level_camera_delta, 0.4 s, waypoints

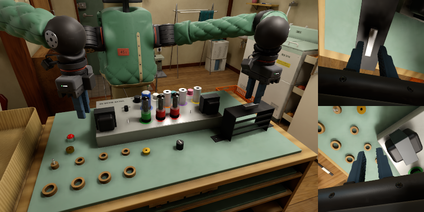R -215 303 474, 0 100 0, 11 0 99, 20. L 318 314 581, 0 100 0, -35 0 94, 28. Base. Camera 470, 0 51 86, 100 0 0

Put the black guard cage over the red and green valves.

R417558439500506500500 L499500500 B500500500
